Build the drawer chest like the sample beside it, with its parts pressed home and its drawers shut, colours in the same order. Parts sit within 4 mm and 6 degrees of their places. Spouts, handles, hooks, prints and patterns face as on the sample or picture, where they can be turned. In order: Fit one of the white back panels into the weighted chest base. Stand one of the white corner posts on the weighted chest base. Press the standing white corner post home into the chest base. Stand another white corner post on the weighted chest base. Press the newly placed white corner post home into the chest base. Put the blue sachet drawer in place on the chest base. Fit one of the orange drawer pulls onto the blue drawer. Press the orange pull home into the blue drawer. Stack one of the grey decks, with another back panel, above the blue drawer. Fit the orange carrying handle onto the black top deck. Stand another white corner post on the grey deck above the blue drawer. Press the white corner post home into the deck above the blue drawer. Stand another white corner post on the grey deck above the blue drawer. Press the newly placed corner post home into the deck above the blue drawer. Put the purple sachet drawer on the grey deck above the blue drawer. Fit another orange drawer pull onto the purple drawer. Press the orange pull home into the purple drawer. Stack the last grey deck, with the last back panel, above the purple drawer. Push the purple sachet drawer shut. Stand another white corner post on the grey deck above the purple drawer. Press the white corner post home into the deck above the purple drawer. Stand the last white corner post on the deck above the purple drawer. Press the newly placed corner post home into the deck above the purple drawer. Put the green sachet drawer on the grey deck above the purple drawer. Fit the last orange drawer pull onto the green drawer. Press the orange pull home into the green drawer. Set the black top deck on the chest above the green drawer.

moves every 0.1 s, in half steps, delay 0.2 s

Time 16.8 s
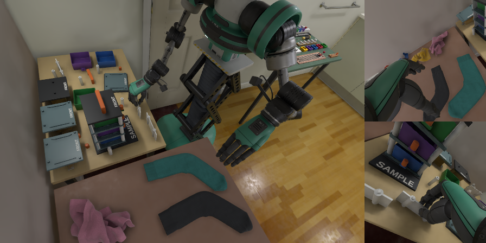C553 R478689409496600497409495459000t515537624i523553625m507551625r490540564l479539558e518650505 L564625322500600500580500560096t515512623i521394624m504394626r487393622l472396602e635630375

R486452525r500500497l501500498
R475452548r500500497l500500498
R463458568500502500500
R452462576500504500500r500501497l500500498
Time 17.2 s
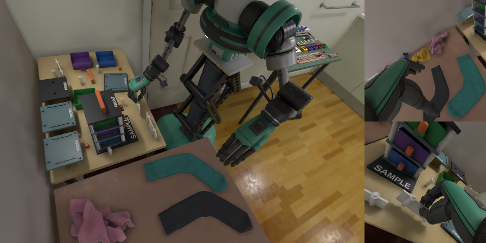C553 R476681412496600497409495459000t515538624i523552625m507550625r490540561l479539555e516649509 L564625322500600500580500560096t515512623i521394624m504394626r487393622l472396602e635630375

R444466576501504499500
R438468571501504499500e473480552
R429468562500506500500i498492496r500501498l500501499e470478544
R421470557500506500500
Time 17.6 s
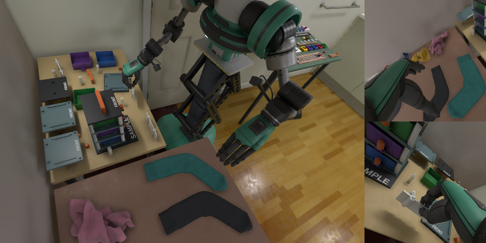C553 R466674428497600497408496461000t515537624i523552625m507550625r490540558l479539553e512646521 L564625322500600500580500560096t515512623i521394624m504394626r487393622l472396602e635630375

R415480551500506500500
R412490548501506501500r499501499l500501499
R414506544501506501500
R419524538
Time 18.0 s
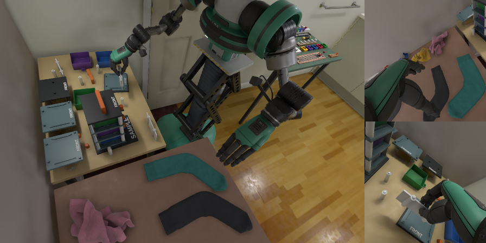C553 R449669440497600497406496465000t515538624i523552625m507550625r491541557l479540552e506642527 L564625322500600500580500560096t515512623i521394624m504394626r487393622l472396602e635630375

R434540530500502500500
R453548521499502501500
R476548510
R494540503
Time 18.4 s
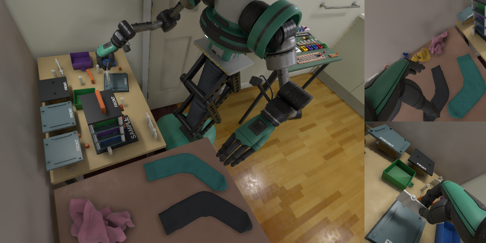C553 R433675448497600498406496467000t515538624i523552625m507550625r490542556l478541551e504640528 L564625322500600500580500560096t515512623i521394624m504394626r487393622l472396602e635630375

R501522499
R501508499i498493497r500501500l500501500
hold
hold
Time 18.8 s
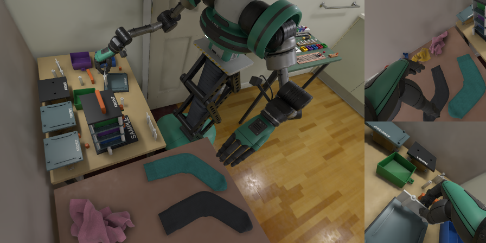C553 R431682448496600497405495468000t515538624i523552625m507550625r490542556l478541551e505641528 L564625322500600500580500560096t515512623i521394624m504394626r487393622l472396602e635630375

R500500500504500504500
R500500500506498506500
R500502500504498504500
R500504500
